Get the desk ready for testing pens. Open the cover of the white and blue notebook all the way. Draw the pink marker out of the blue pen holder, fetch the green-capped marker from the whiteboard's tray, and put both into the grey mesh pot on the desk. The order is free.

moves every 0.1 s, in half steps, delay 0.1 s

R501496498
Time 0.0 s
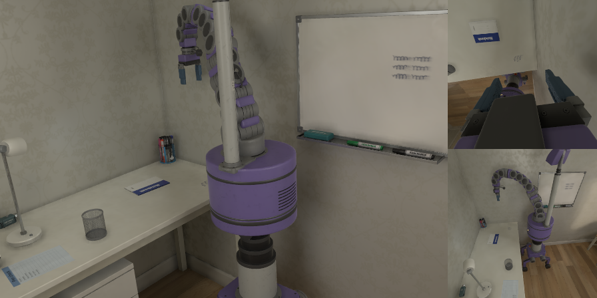C519 R454587756499600501566500575094e481514704

R501498496 B502505500
B508517500
B514530500
B516536500
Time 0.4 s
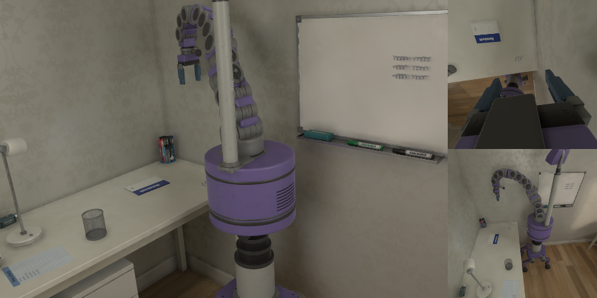C519 R449588754499600500566501575094e474513701

B514533500
B509520500
hold
hold
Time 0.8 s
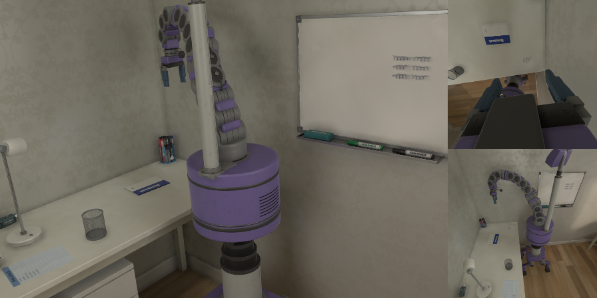C519 R435587745500600501566499575094e465514697

hold
hold
hold
hold
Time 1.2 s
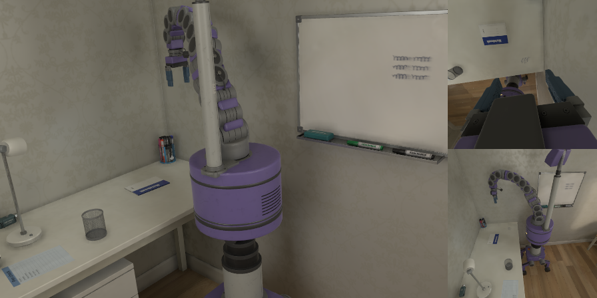C519 R440588750499600500566500575094e466514698

hold
hold
hold
hold
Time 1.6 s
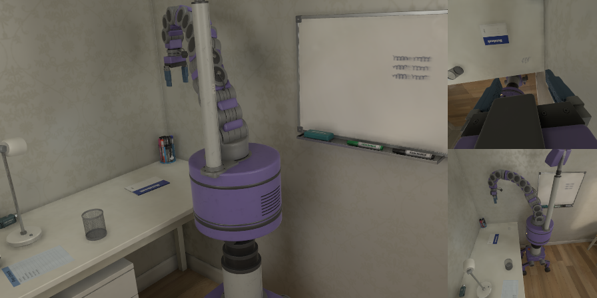C519 R439587748500600501566500575094e465514697

R486516501498492500494
R468540505496482499484
R454564507493474497500
R450576504491468498483
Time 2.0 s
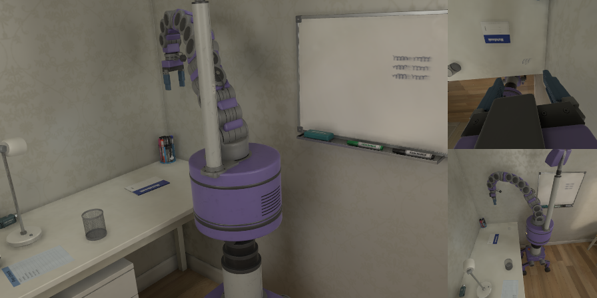C519 R433596750501600497557502582078e459519702

R447584502491466498500
R447586502491468498488
R447586500492468500500
R449586500494466499489
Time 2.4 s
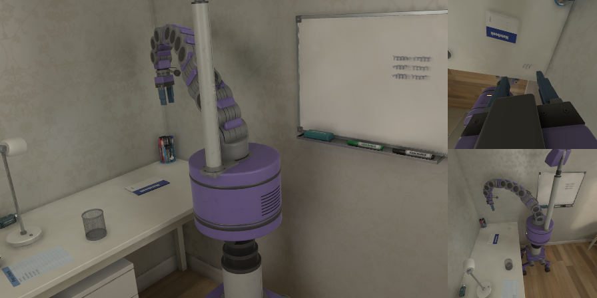C519 R421615751504599490535508594057e446533709

R451588499494466499500
R449588500494466501492
R451588499494466501500
R452586499496466501500
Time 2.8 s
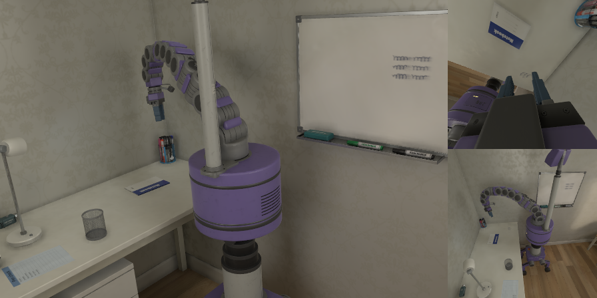C519 R410635751508599486509513599040e433549714

R454590495497468503500
R453590493495468503500
R455590490495466503500
R455590490497466503500
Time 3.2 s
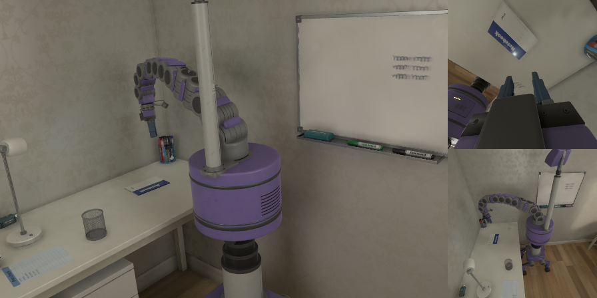C519 R399656750511598484484517597040e422567717

R456592488497466505500
R456594490497466505500
R457590492499466506500
R460592487499466506500
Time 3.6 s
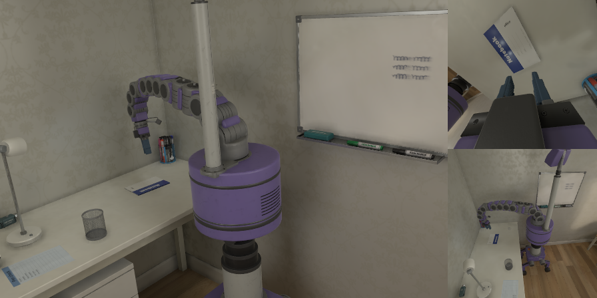C519 R390677748513598484459520589040e413586717

R460592487499468506500
R462592488499468506500
R468578487500472508500
R473556488502478508500
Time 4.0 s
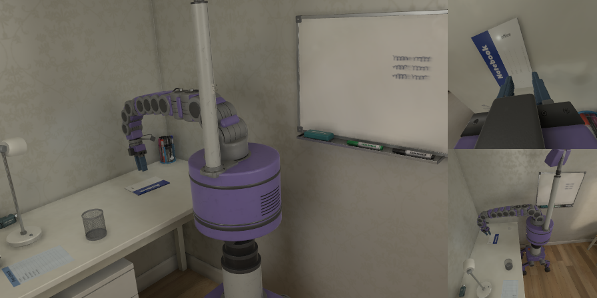C519 R381696745513598486439519577040e408605716

R488530493501488504500
hold
hold
hold
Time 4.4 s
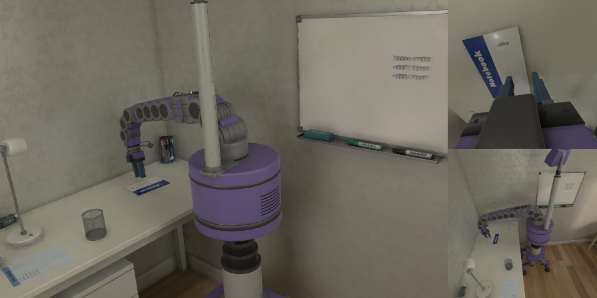C519 R380700744512598487434518573040e407609715

hold
hold
R501496498
R503494497
hold
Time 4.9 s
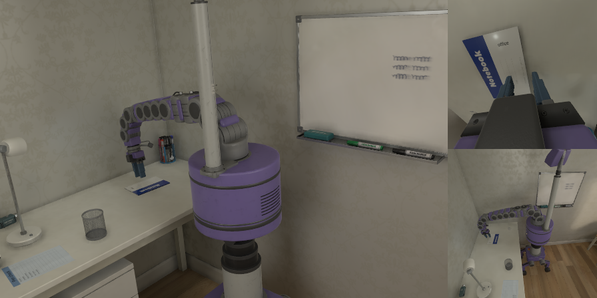C519 R379700744512598487435518574040e407608715

hold
hold
R501500498
R501504498
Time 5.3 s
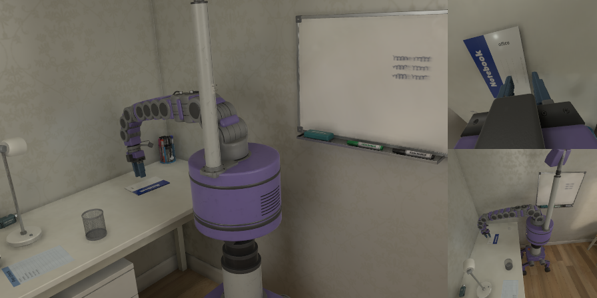C519 R380700744512598487435518574040e407608715

R503506495
R503508495
R503506495
R501508496500498502500
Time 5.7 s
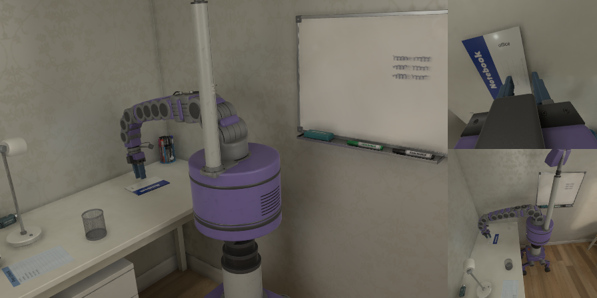C519 R380703743512598487435518574040e407610715

R501506496
R501506498
R501508498
R503508497
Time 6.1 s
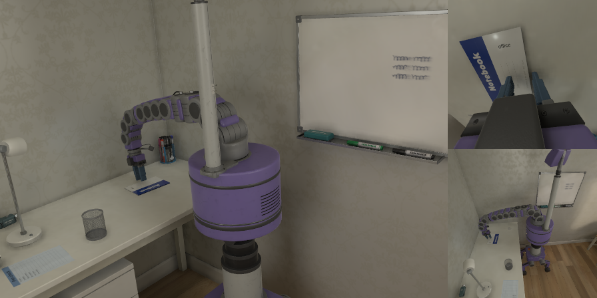C519 R380705743511598487434517573040e407611715

R503506497
R501506498
R501508498
R501510498
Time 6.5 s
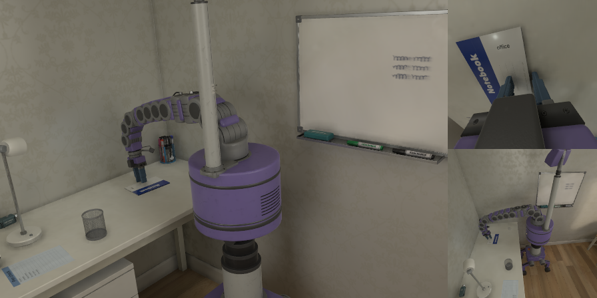C519 R380707742511599487434517573040e407612715

R502496500
R501496498
hold
hold
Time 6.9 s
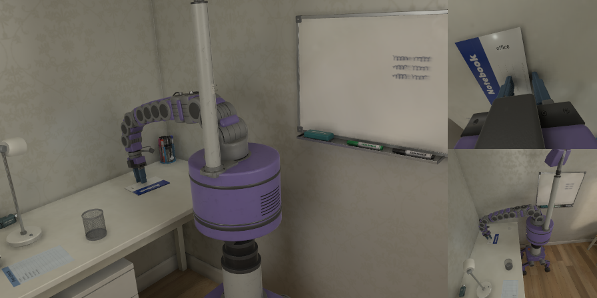C519 R380707742511599487434517573040e407612714

hold
hold
R505496497
R508496492
R508496490
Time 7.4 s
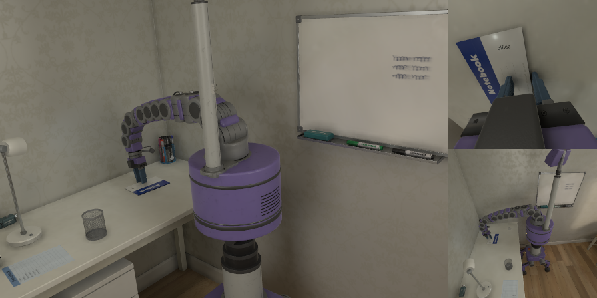C519 R381707742511599487434517573040e408610714

R508494490
R511472487
R517446484
R528426471
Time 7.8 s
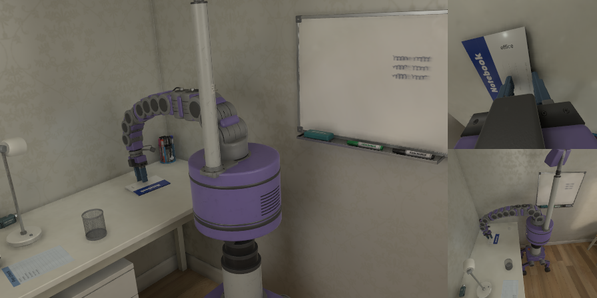C519 R383701739511599487434517573040e408601714

R534418463
R542422453
R551434445
R543454455
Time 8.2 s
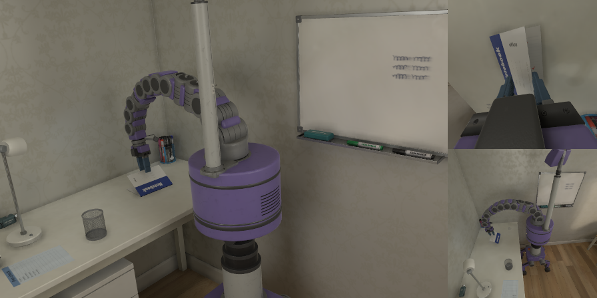C519 R392686729511599488434516573040e413579709

R520478479
hold
hold
hold
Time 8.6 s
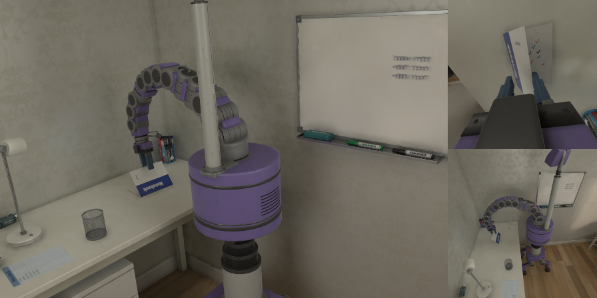C519 R395684726511599487434517573040e414575707

hold
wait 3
R517492484505498503500
R533486467510498506500
R543484457513500513500
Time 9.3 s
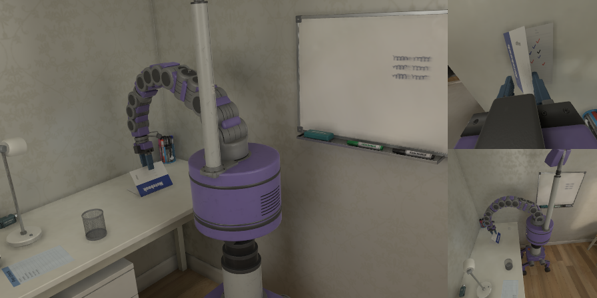C519 R397683724510599489433515573040e416571704

R541488457518500516500
R545494454521500518500
R547506448521500518500
R549516447521500520500
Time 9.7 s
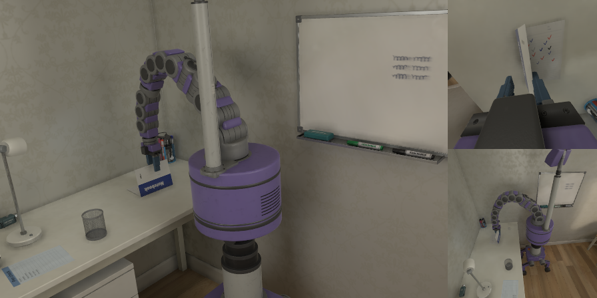C519 R406682715497600504433495574040e424563695

R551536445518498516500
R548554450516498515500
R540558460513500513500
R531556468511500510500
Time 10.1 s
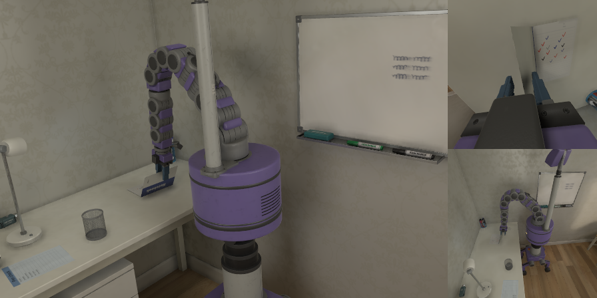C519 R416690704484597517434476571040e427571690

R521556477508500506500
R520548479505500505500
R524532478
R527518475500500500500
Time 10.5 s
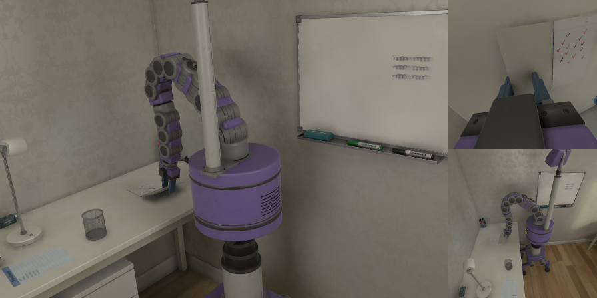C519 R421702699479595522435470570040e426584690

R525508474498500499500
R518500479
R512498489e505502505
hold
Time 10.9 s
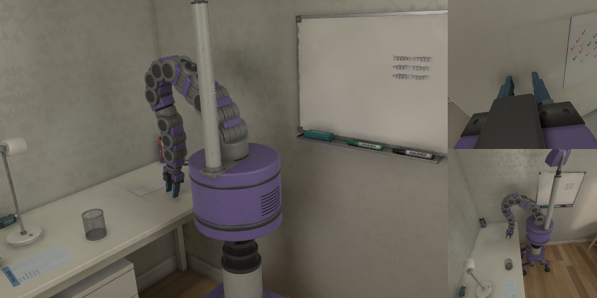C519 R425704694480596522435470570040e426586689

hold
hold
hold
R495486505492500494500
R488474511484502485500
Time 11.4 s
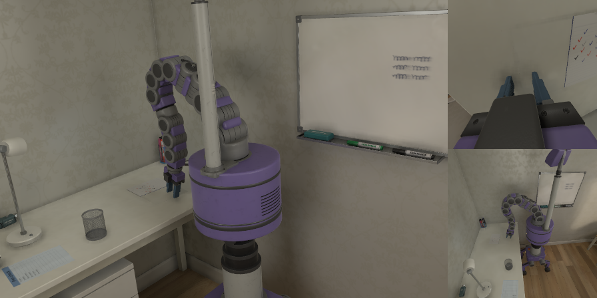C519 R425704694481596521435472570040e427584690

R481464523479502480500
R477460532477504479497
R472460554485516489500
R469466571496528501495
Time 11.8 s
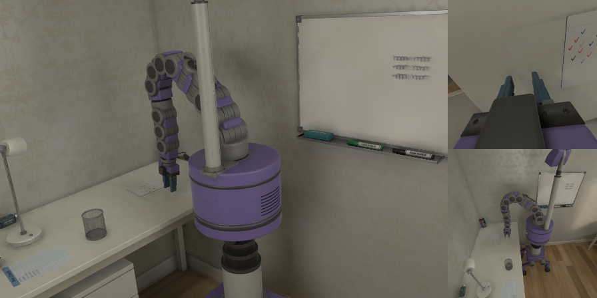C519 R421697699495600506435492575037e426573695

R467470580501536506500
R468472584502538508500
R471474585500536508500
R471474585500536510496
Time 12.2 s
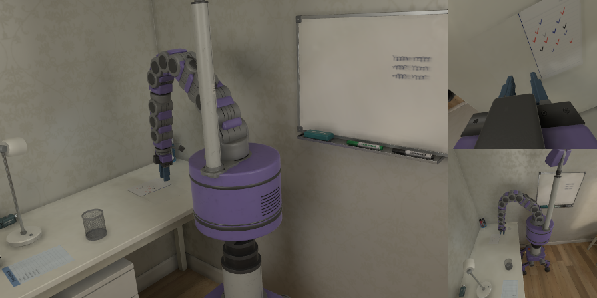C519 R414691717492599507457490590035e429570703

R472476583502536510500
R472476583502536510497
R473478578502536510500
R472478581503536512500
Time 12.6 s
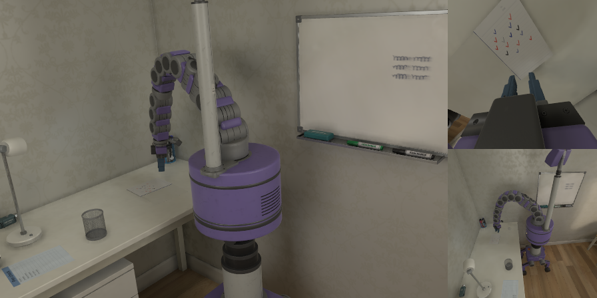C519 R408686735488599510484488598028e431569709

R475482576503534512500
R477482577505534511496
R479482575505536511500
R478480573505536513500
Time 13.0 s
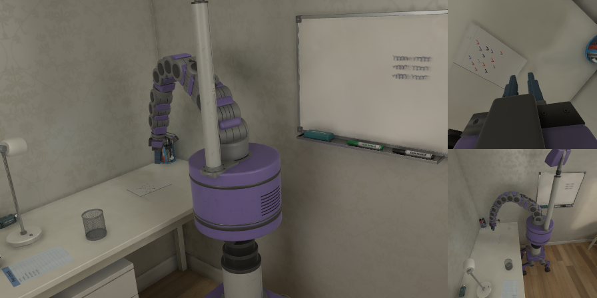C519 R402682753483597516511486598024e432571715

R483482568505534513500
R485480567507534513500
R486478563507536511500
R486476561507536511500
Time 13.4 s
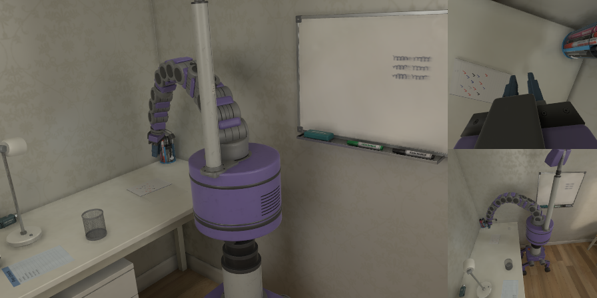C519 R398679768480595524538485591024e432574720

R488472560509534512500
R491472558509534510500
R491470556511534510500
R492472553511534510500
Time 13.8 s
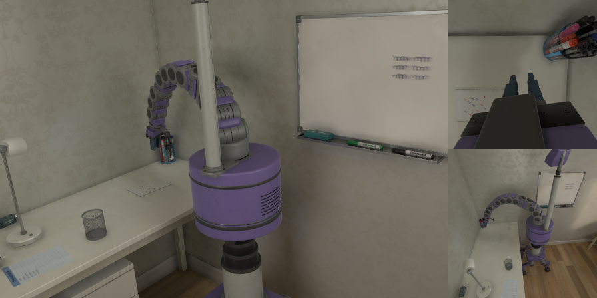C519 R395673782480592534562485577024e432575722

R495472550511534512500
R496470552513536511500
R497474550515534511500
R499478548515534511500
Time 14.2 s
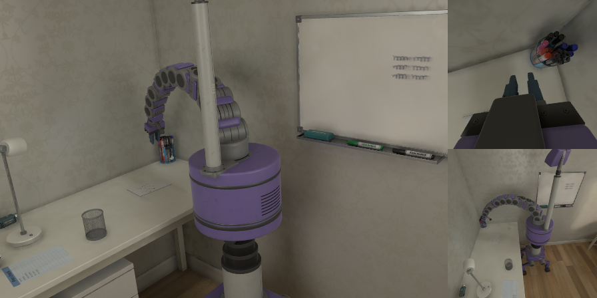C519 R394667794483587547581485557024e431578723

R503482547513534511500
R505488546513532511500
R509496547515532513500
R509498547518532514500
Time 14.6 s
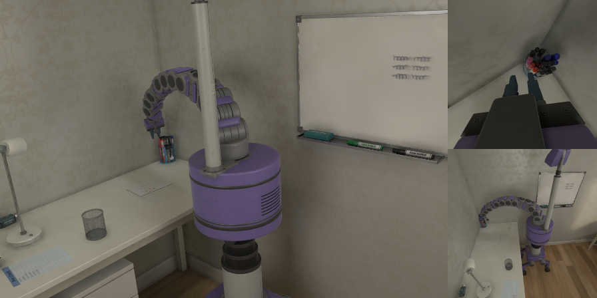C519 R394665804489581558593488534024e429583725

R511500547518532514500
R514504544516530515500
R515508538513524513500
R513502528512518509500
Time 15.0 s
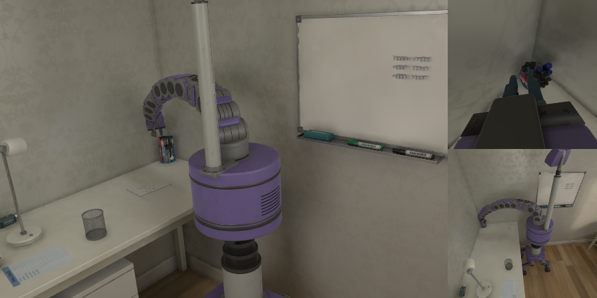C519 R397666815495573568599496511024e428592727

R507498513507510504500
hold
hold
hold
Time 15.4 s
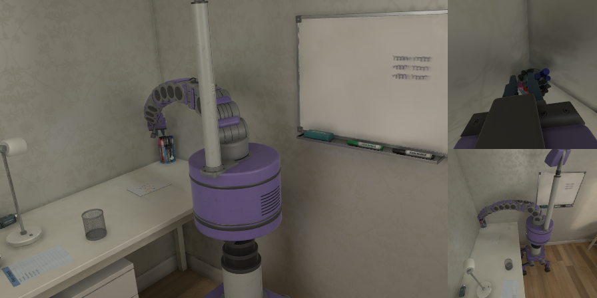C519 R398667818497570571600499505024e428593728

hold
R500498498
R498500499502500501497
R496502499
R494502501
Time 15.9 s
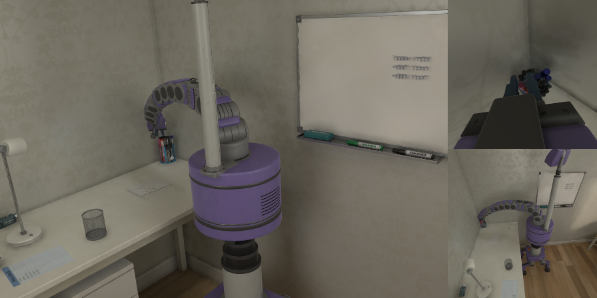C519 R398667818497569572600500505021e427595728

R492502502
R492502502
R490500502
R492500502500500502500
